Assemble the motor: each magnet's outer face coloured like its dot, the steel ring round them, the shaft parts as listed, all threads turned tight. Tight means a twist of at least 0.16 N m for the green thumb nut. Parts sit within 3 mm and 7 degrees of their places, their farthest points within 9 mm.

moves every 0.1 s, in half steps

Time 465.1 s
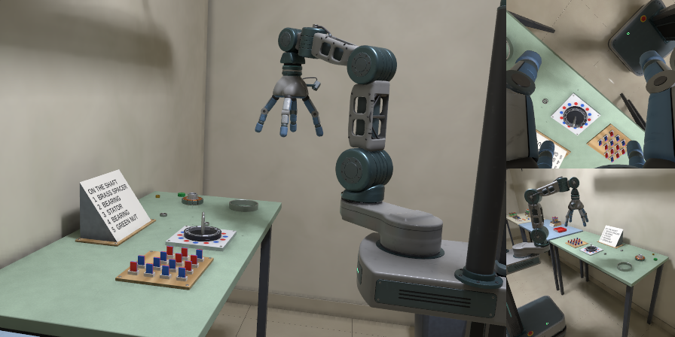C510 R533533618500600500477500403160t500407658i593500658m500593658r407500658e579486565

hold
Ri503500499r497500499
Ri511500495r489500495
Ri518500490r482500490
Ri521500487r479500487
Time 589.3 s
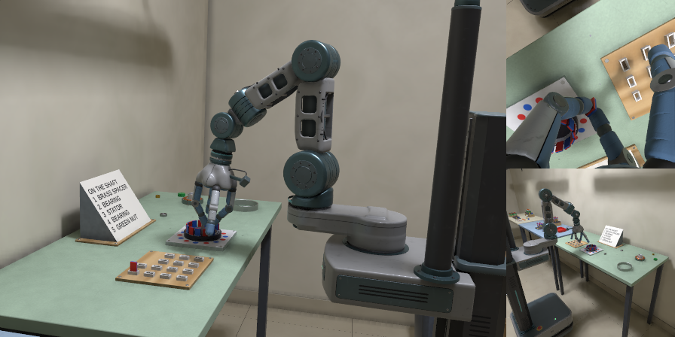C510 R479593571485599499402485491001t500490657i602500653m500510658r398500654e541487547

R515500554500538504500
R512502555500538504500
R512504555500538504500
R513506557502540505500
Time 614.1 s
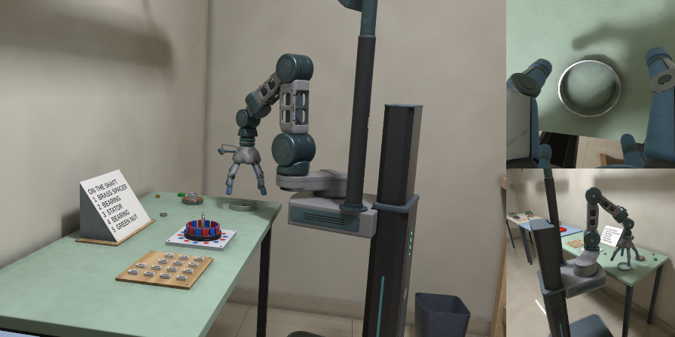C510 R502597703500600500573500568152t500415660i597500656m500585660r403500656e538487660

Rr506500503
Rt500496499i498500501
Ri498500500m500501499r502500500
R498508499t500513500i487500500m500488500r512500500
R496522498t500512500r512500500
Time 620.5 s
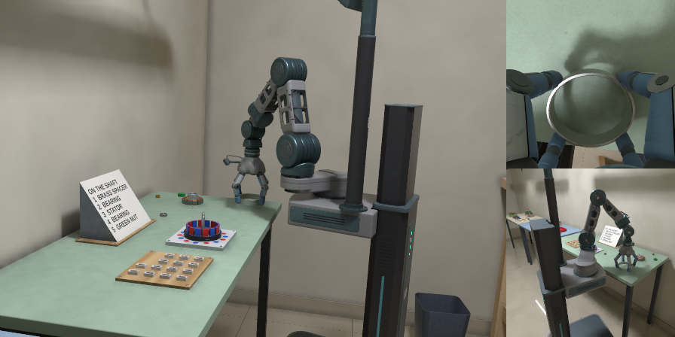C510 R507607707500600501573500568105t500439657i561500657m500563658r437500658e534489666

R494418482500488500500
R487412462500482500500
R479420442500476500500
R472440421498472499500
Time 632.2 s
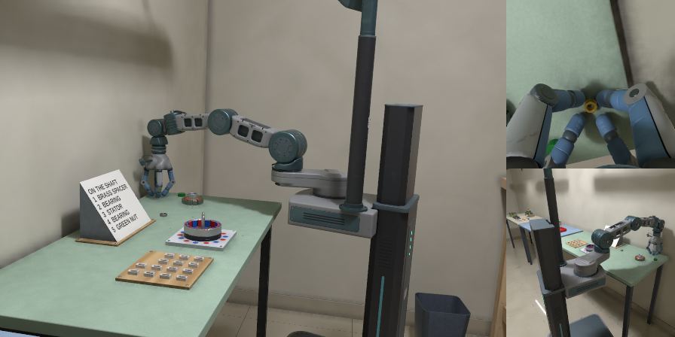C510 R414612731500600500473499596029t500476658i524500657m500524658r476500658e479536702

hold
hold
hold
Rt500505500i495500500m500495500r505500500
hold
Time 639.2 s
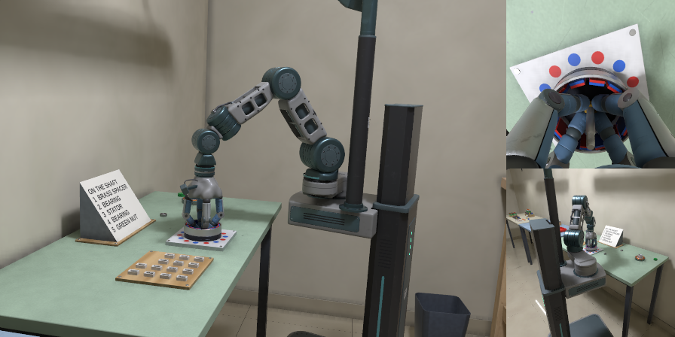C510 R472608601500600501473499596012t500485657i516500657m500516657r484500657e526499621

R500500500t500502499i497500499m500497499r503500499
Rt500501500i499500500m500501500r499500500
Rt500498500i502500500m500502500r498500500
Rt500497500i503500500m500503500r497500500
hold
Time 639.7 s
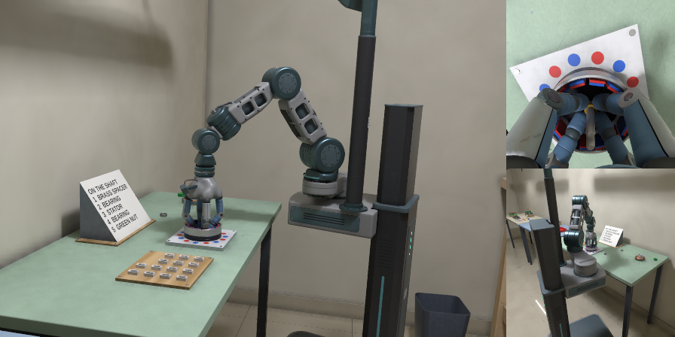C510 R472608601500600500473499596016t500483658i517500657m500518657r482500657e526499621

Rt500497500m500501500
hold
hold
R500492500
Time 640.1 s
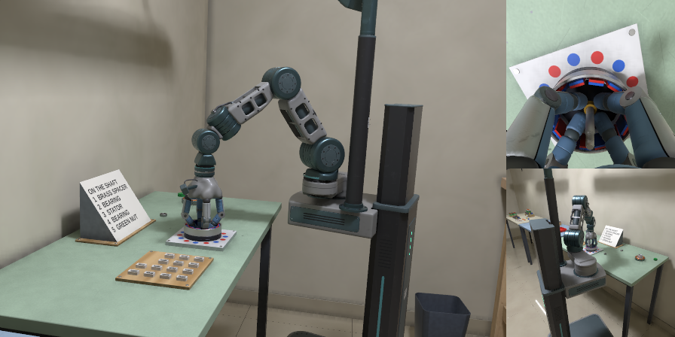C510 R472608601500600500473499596020t500481657i519500657m500519657r481500657e526499621

R500478500
R500456500
R502436501i501500500
R500430500m500501500
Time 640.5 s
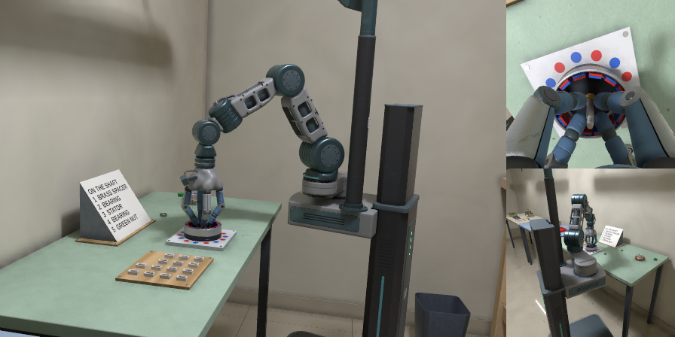C510 R472600601499600500473499596021t500480658i519500657m500519657r481500657e529496623

R500440500r499500500
R499458508
R498474525500498500500
R497484550500496500500
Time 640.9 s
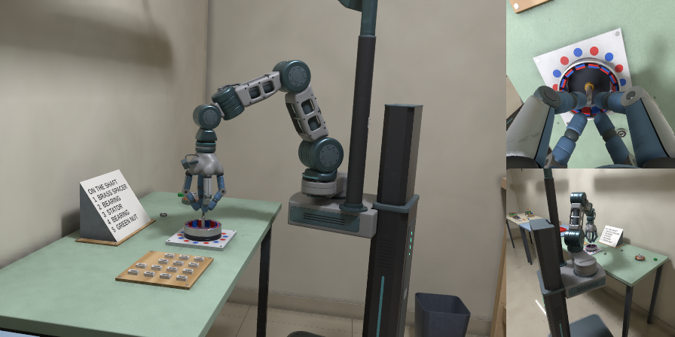C510 R472590603499600500472499596021t500480658i520500657m500520657r480500657e533493626

R498490575500492500500
R497496592501490498500
R496500604501488498500e503492536
R495512606500488500500e497496533
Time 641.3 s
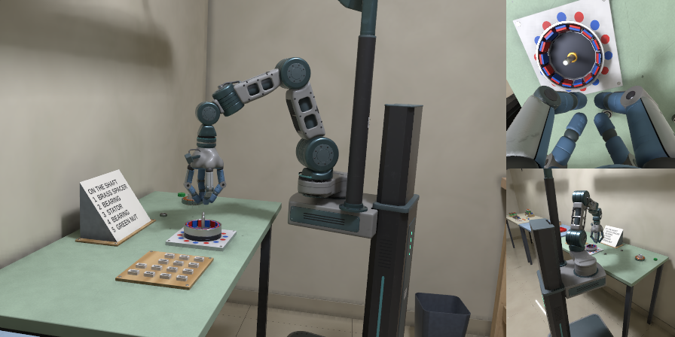C510 R471589621500600500466500594021t500480658i520500657m500520657r480500657e534491633

R498528599500488500500
R498546579500490500500
R497562555501490498500
R498560532502492501500
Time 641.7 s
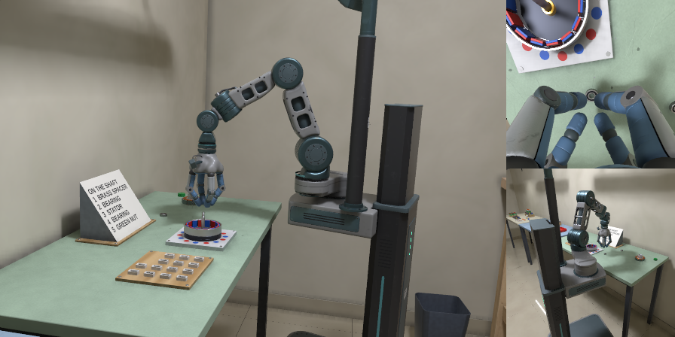C510 R470598638500600500458500591021t500480658i520500657m500520657r480500657e529492639

R500548515502496501500
R502528505
R500512500
hold
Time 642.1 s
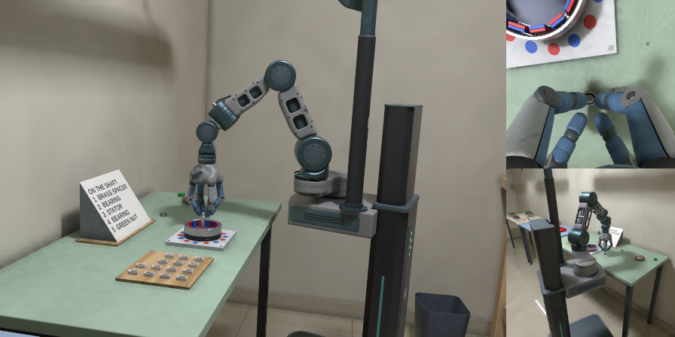C510 R470605640500600500457500590021t500480658i520500657m500520657r480500657e525493640

hold
hold
R502512501t500492500i508500500m500508500r492500500
R504524502
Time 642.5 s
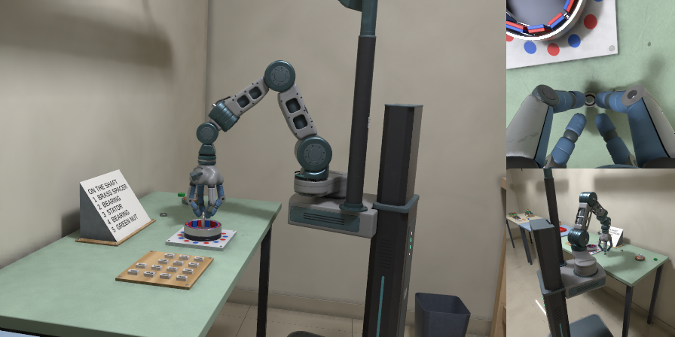C510 R470606640500600500457499590025t500478658i522500657m500522657r478500657e525494640

R502528501
R502526501
R502522501
R500516500
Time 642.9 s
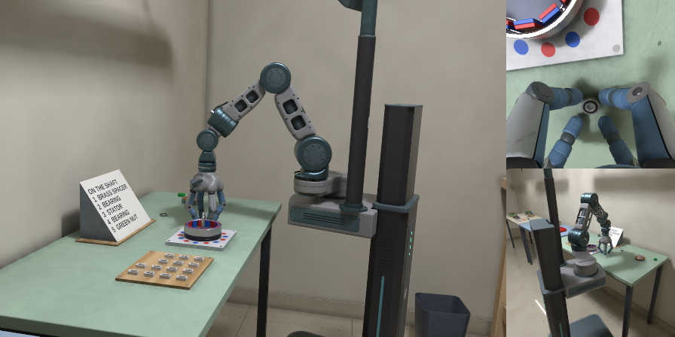C510 R470612640500600500457499590037t500472658i528500657m500528657r472500657e522495640

R500508500
hold
hold
hold
Rt500505500i495500500m500495500r505500500
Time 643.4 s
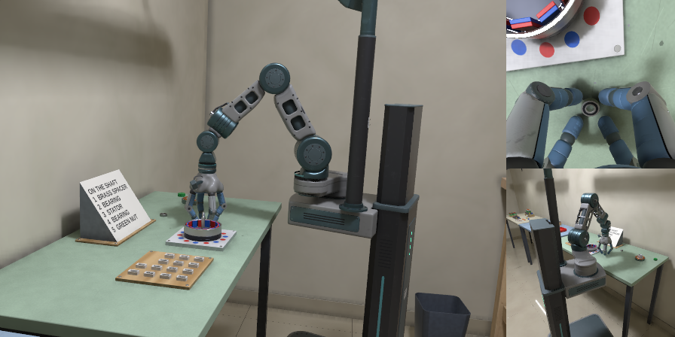C510 R470612640500600500457499590037t500472658i528500657m500528657r472500657e521496640

hold
Rt500505500i495500500m500495500r505500500
Rt500505500i495500500m500495500r505500500
Rt500505500i495500500m500495500r505500500
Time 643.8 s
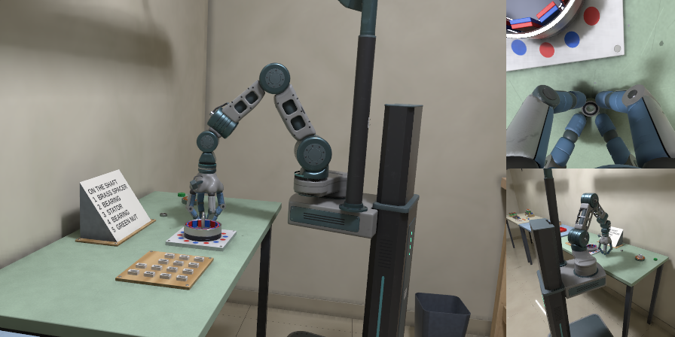C510 R470612640500600500457499590023t500479658i521500658m500522658r478500657e521496640

Rt500505500i495500500m500495500r505500500
Rt500505500i495500500m500495500r505500500
Rt500501500i495500500m500499500r501500500
Rt500504498i495500497m500494497r505500497
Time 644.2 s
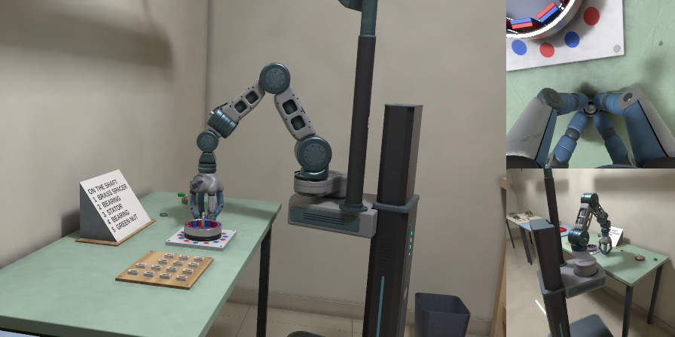C510 R470612640500600500457499590018t500482658i518500658m500519658r481500658e521496640

Rt500506496i492500495m500491495r508500495
Rt500505497i493500496r508500496
hold
Rt500502500i497500499m500496499r504500499
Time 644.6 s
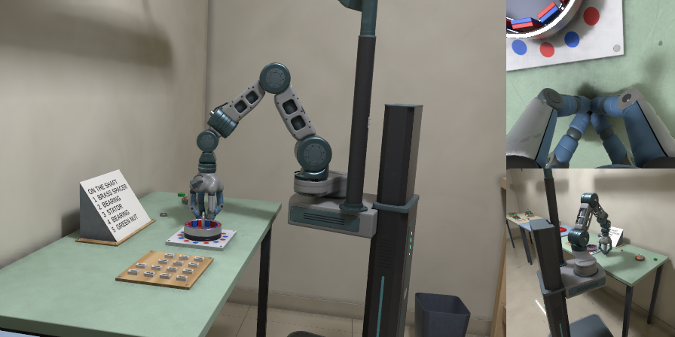C510 R470612640500600500457499590008t500487655i512500655m500513655r487500655e521496640

Rt500503499i496500498m500495498r505500498
R500498500t500503499i494500497m500493497r506500497
R500494500t500504498i493500496m500492496r507500496
R500488500i492500496m500492496r508500496
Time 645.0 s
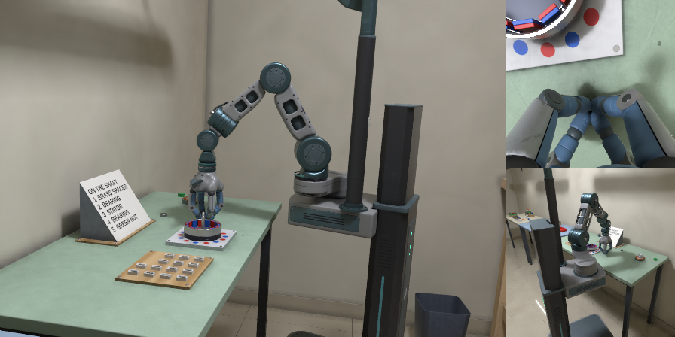C510 R470611640500600500457499590006t500488655i512500655m500512655r487500655e522495640

R500482500t500505497i491500495m500491495r509500495
R501472498t500506496i490500494m500490494r511500494
R501458498i489500494m500489494r512500494
R501440492t500508496i488500493m500487493r513500493
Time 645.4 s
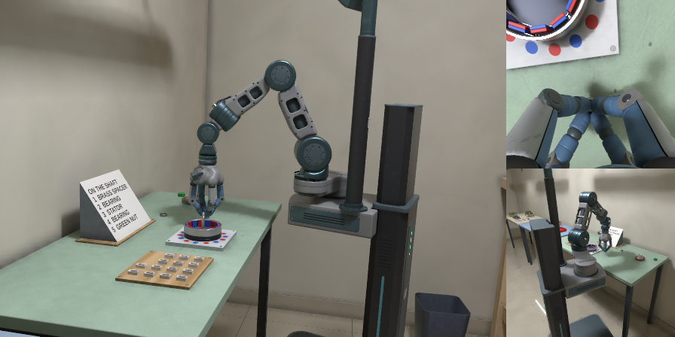C510 R470606640499600500457499590006t500487655i512500655m500512655r487500655e526493640

R501420483i486500492m500486492r514500492
R500414463
R501424444
R501444423
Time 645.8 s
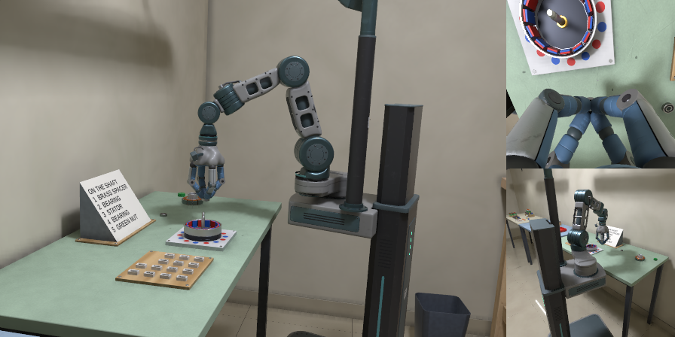C510 R471589633499600500457499590006t500488655i512500655m500512655r487500655e535490637

R502468406
R503486398
R504500396e496514457
R503506408e493516458
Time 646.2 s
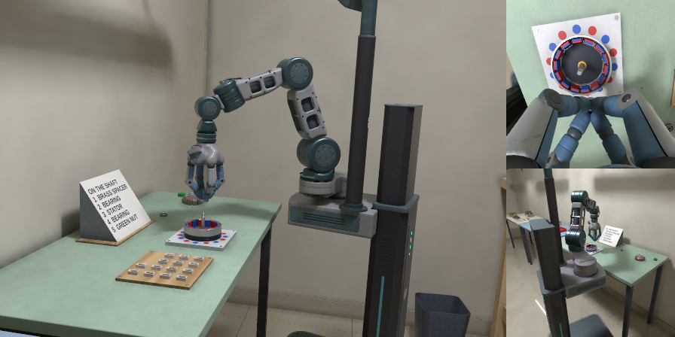C510 R472585610500600501457499590006t500488655i512500655m500512655r487500655e536491630

R504510428
R501514455
R500518478
R499514491
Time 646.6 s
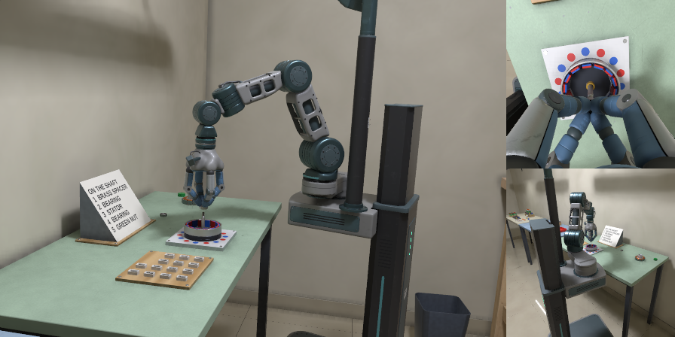C510 R472588601500600501457499590006t500488655i512500655m500512655r487500655e534494625

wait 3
R499500502
hold
R499500502
R499500502
hold
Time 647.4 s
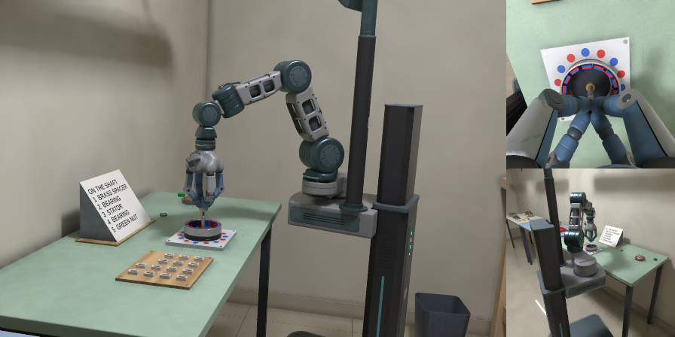C510 R472589601500600500457499590006t500488655i512500655m500512655r487500655e533494625

hold
R500506500
R500512500
R500514500
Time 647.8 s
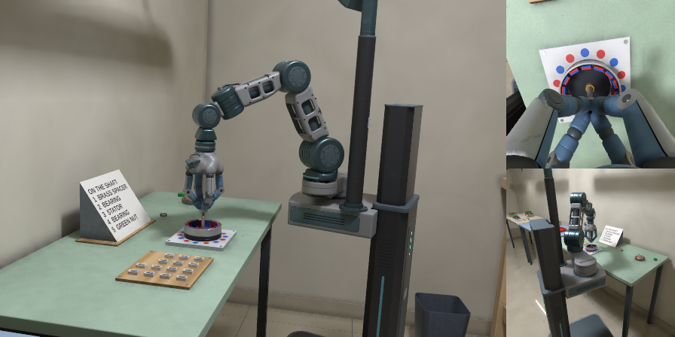C510 R472590601500600500457499590006t500488655i512500655m500512655r487500655e533494625

R502514501
R502520501
R500526500
R500530500
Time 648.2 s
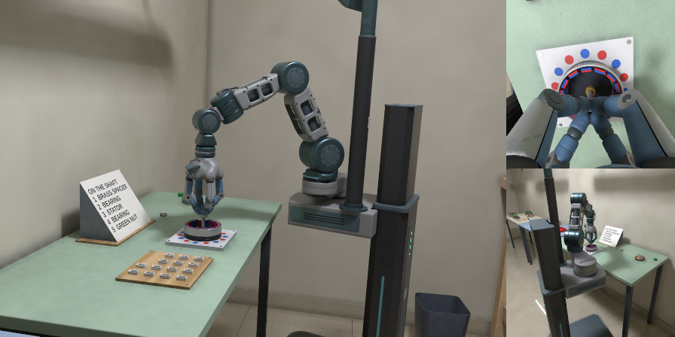C510 R472594601500600500457500590006t500488655i512500655m500512655r487500655e531495624

R499534502
R499540502
R499540502
R499534502
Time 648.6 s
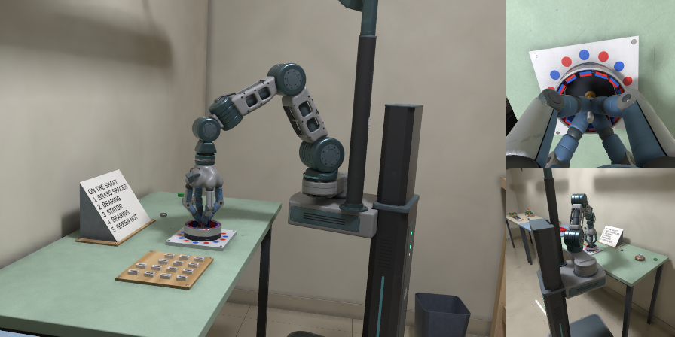C510 R472600601500600500457500590006t500487655i512500655m500512655r487500655e529496623

R499532502
R500524500
R500522500
R499526502
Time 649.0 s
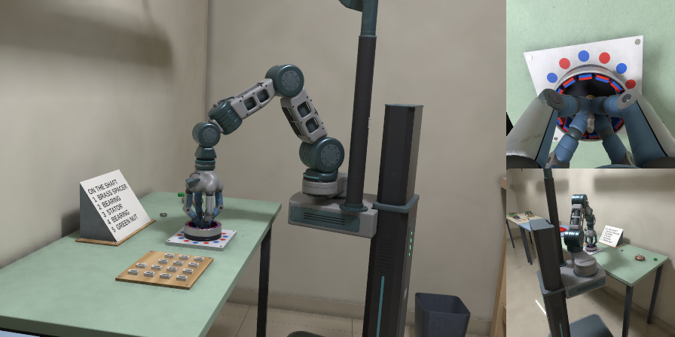C510 R472604601499600500457500590006t500487655i512500655m500512655r487500655e527497622

R499526502
hold
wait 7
R499508502t500507496i488500493m500488493r513500493
R499504502t500501499i496500497m500496497r505500497
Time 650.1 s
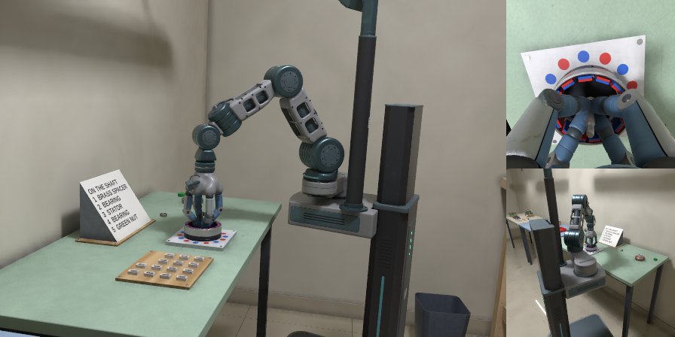C510 R472605601500600500456500590006t500487655i512500655m500512655r487500655e527498622

R499502502t500492501i508500501m500507501r493500501
R499500502t500487503i513500503m500513503r488500503
R500486500t500487503i514500503m500514503r487500503
R500466500t500493501i508500502m500508502r492500502
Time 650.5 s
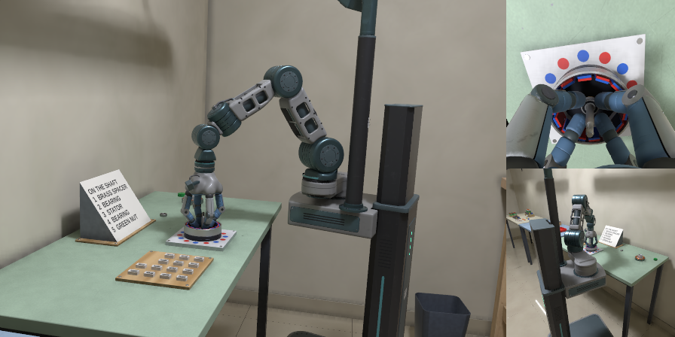C510 R472604601500600500457500590028t500476657i523500657m500523657r478500657e527498623

R500444500t500499500
R499434502
R499440508
R496454520
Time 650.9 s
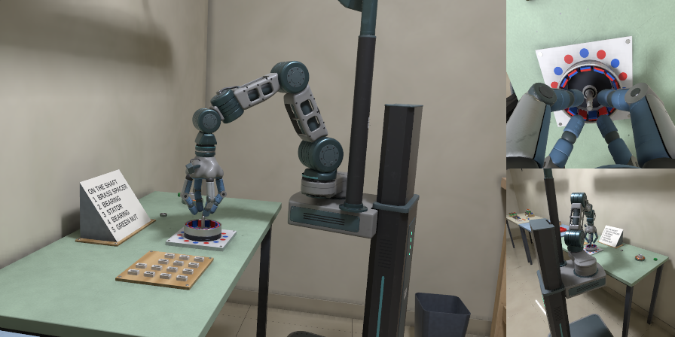C510 R472592602499600500457499590032t500475657i526500657m500526658r474500658e532494625

R491468548
R486478576
R483488599
R481494609
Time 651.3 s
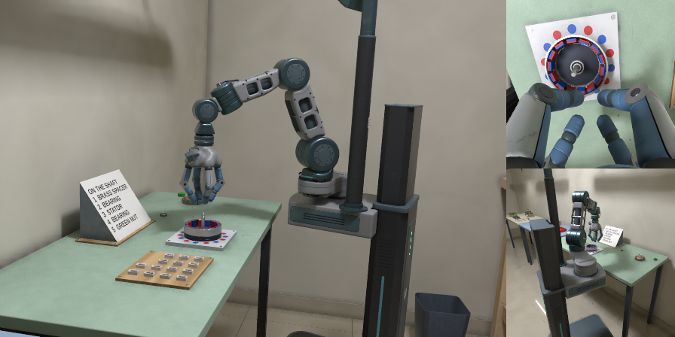C510 R469587616499600500457500590032t500475657i526500658m500526658r474500658e533492632

R480498613
R480500613e487500536
R480500613
R482500614
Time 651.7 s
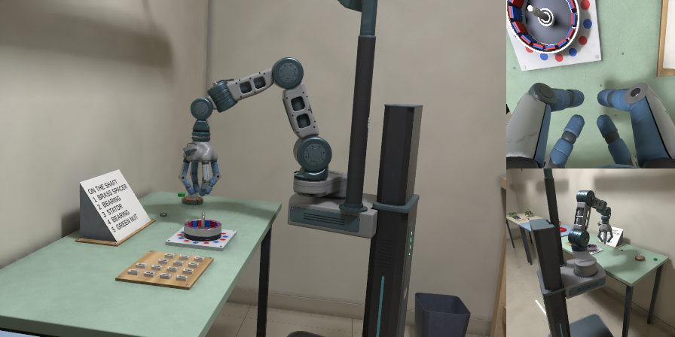C510 R465587639500600500457500590032t500475657i526500658m500526658r474500658e530491640

R481500615
R479500615
R481500611
R480502613
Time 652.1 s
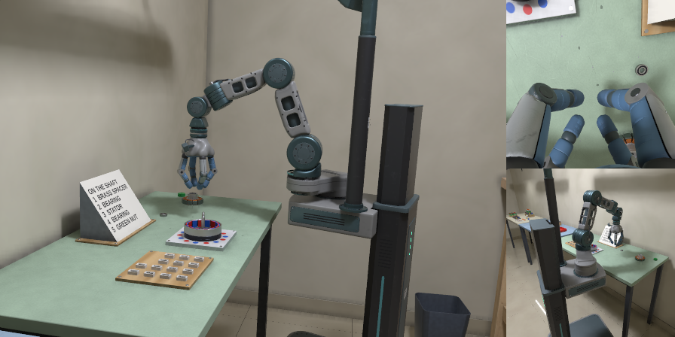C510 R461587660500600500457500590032t500475657i526500658m500526658r474500658e525491650

R480500613
R480500613
R480500613
R482502614
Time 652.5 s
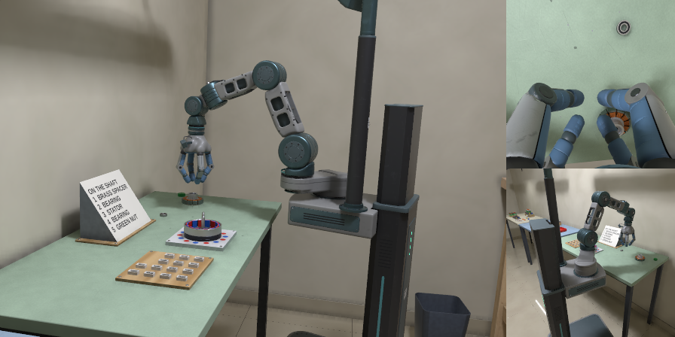C510 R456587684500600500457500590032t500475657i526500658m500526658r474500658e517493662

R481510611
R480520606
R485536589
R490548567
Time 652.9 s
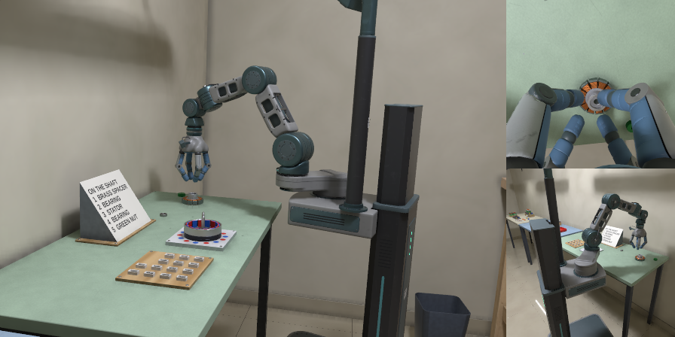C510 R452591709500600500457500590032t500475657i526500658m500526658r474500658e509498676

R493546538
R496536516e485518509
R498520504
hold
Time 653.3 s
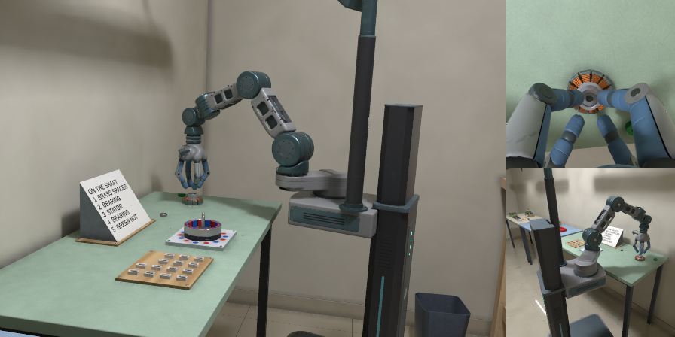C510 R450599714500600500457500590032t500475657i526500658m500526658r474500658e505501680

hold
hold
hold
hold
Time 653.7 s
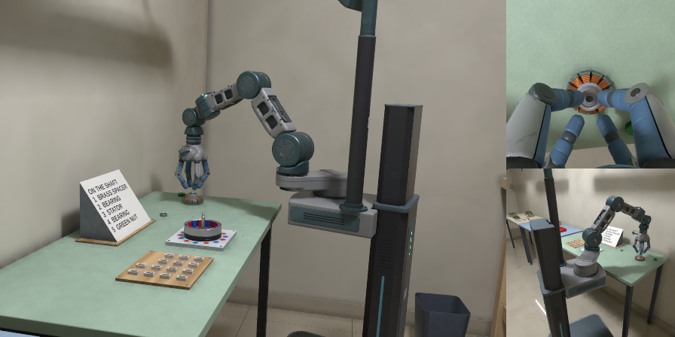C510 R450599714500600500457500590032t500475657i526500658m500526658r474500658e506501679

hold
R503500499
hold
hold
hold
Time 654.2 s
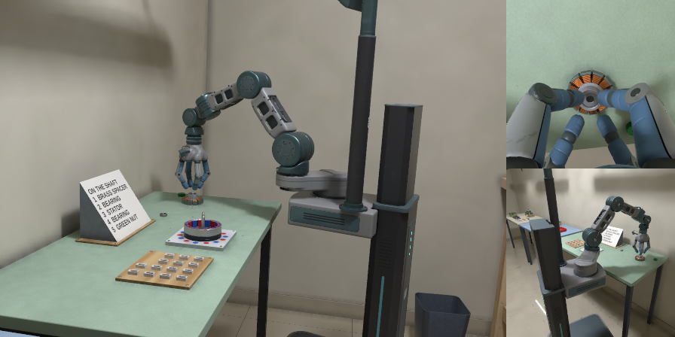C510 R451599714500600500457499590032t500475657i526500658m500526658r474500658e506501679

R502514501t500489500i511500500m500511500r489500500
R502530501
R502536501
R502530501
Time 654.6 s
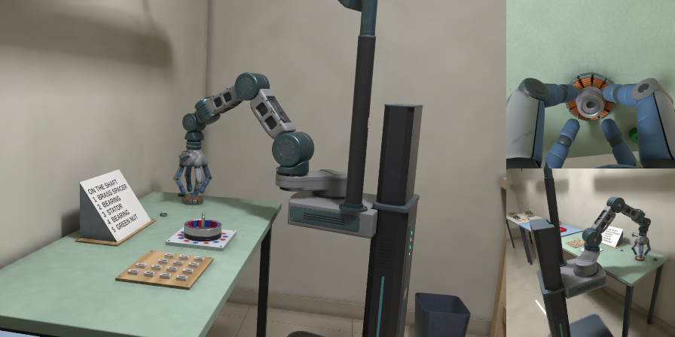C510 R451604714500600500457500590052t500465657i535500658m500535658r465500658e504503680

R503524499
R502518501
R500510500
hold
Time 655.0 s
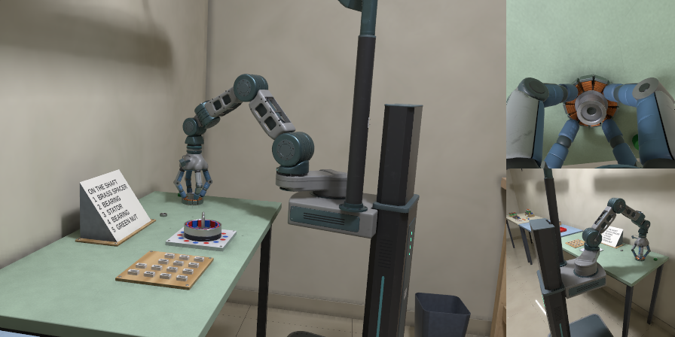C510 R451608714500600500457500590054t500464657i537500658m500536658r463500658e503504681

hold
R500500500t500505500i495500500m500494500r506500500
hold
Rt500505500i495500500m500494500r506500500
Rt500505500i495500500m500494500r506500500
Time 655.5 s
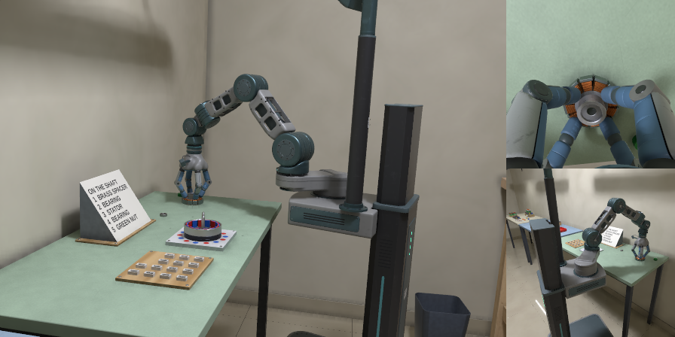C510 R451608714500600500457500590043t500469657i532500658m500531658r469500658e503504681

Rt500505500i495500500m500494500r506500500
Rt500505500i495500500m500494500r506500500
Rt500505500i495500500m500499500r506500500
Rt500505500i495500500r501500499
Rt500506497i489500496m500487495r512500495
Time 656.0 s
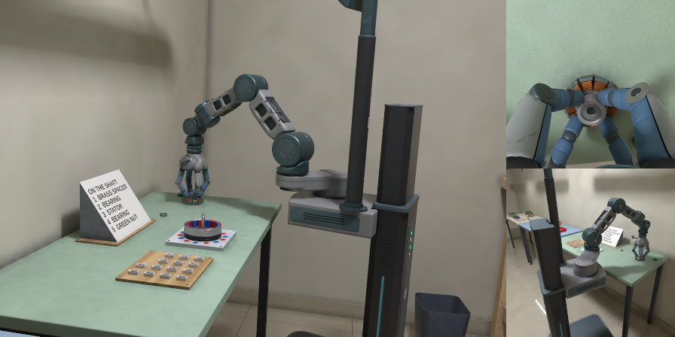C510 R451607714500600500457500590034t500475658i527500658m500528658r474500658e503504681

Rt500513493i478500489m500474488r523500488
R500498500t500513493i478500488m500474487r524500488
R500488500t500512494i480500489m500477488r522500489
R500478500t500514493i478500488m500475487r524500487
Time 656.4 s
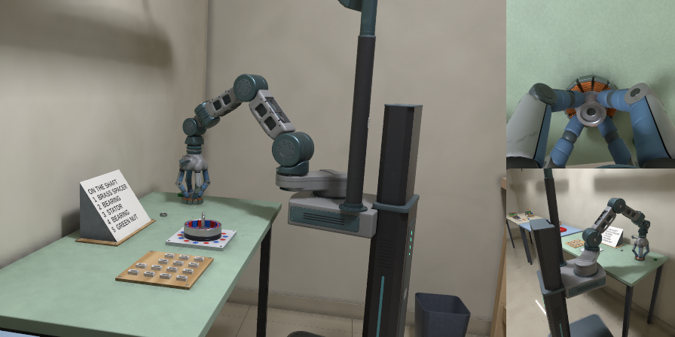C510 R451607714500600500457500590030t500476657i525500657m500525658r476500657e503504681

R500462500t500515492i475500486m500472484r527500485
R501442498t500517491i472500484m500469482r529500483
R503420488
R505408472
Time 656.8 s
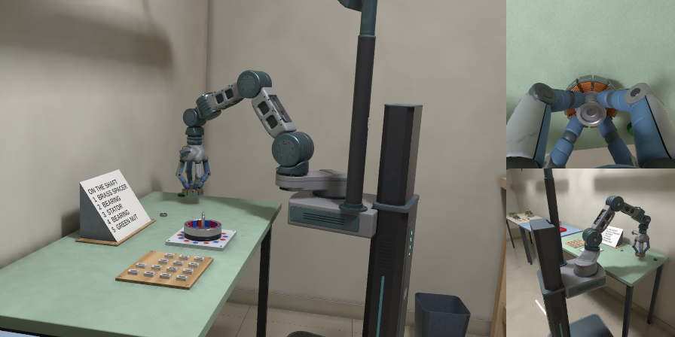C510 R451599713500600500457499590029t500477656i525500657m500525658r476500657e507500678

R509414447
R513428425
R517452405
R520472394
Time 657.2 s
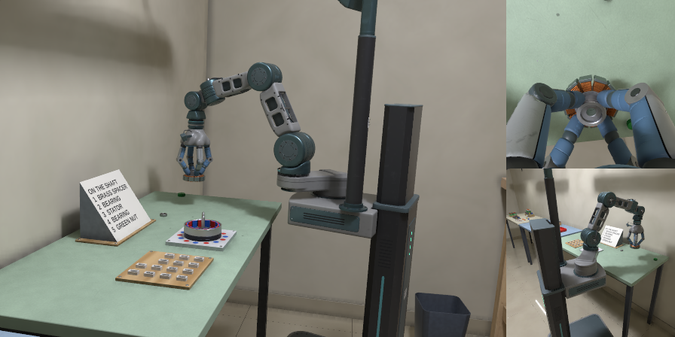C510 R454582698499600501457499590029t500477656i525500657m500525658r476500657e516494668

R519488389
R518494386
R518496386
R520496387
